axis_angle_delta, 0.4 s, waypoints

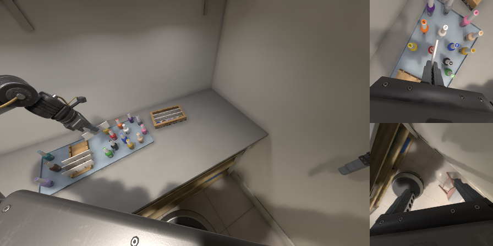R 364 -518 229, 0 0 -100, 0 -100 0, 110. L 439 526 141, 30 -16 -94, -48 -88 0, 3. Base. Head 10 48. Camera 128 14 619, 66 12 -74, 17 -98 0

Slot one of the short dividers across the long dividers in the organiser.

right position: 0.0 0.0 0.0
left position: 9.8 -10.9 -0.2; rotation: 0.00 -0.02 1.00 20.3; gripper: 0.0
base: 0.0 0.0 0.0
head: -0.1 0.0
